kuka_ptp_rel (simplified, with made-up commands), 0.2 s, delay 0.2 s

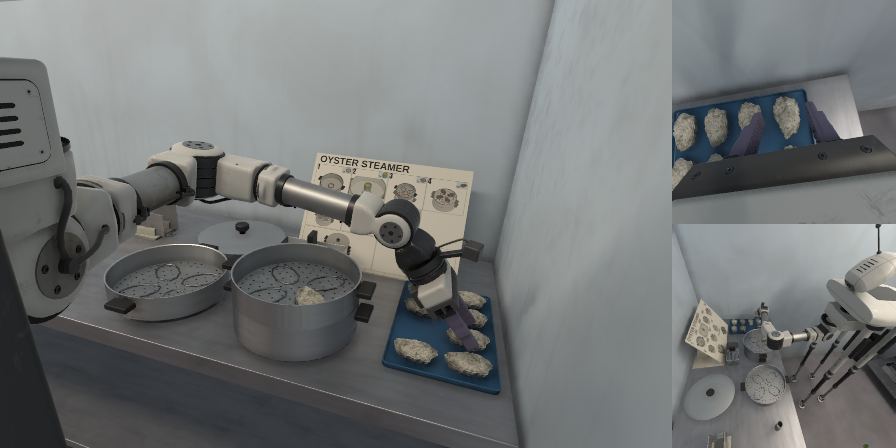R joints -14 91 97 108 98 44 -10, 618 -449 88, 4 -63 -77, -100 -5 -1, 58. Torso joints 623. Base. Camera 21 -374 483, 89 25 -37, 29 -95 6

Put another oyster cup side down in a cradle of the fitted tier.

PTP_REL {A1 0.03, A2 -0.01, A3 0.02, A4 0.06, A5 0.10, A6 0.01, A7 -0.13}
